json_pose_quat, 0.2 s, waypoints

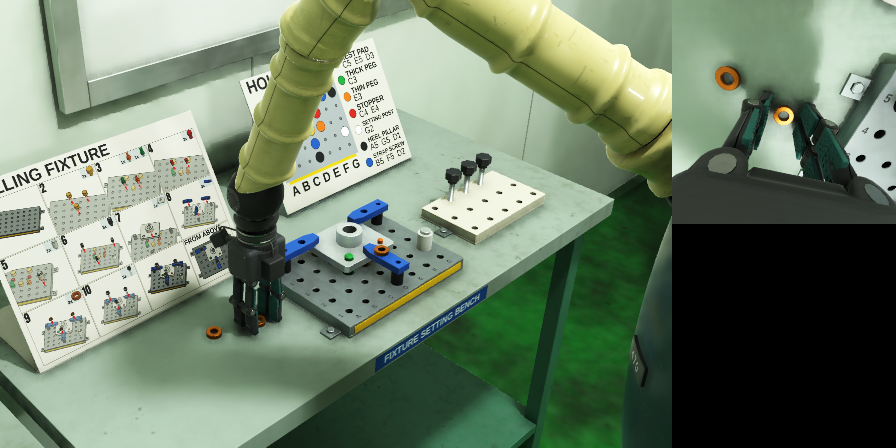R 695 -364 21, 0 0 -100, -64 -77 0, 38. Camera 488 776 913, 6 -85 -53, -100 -9 3
{"arm": {"position": [0.695, -0.364, 0.021], "rotation": [0.001, -0.940, 0.340, -0.001], "gripper": 0.038}}

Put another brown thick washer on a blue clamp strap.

{"arm": {"position": [0.695, -0.364, 0.019], "rotation": [-0.002, -0.940, 0.342, -0.004], "gripper": 0.000}}
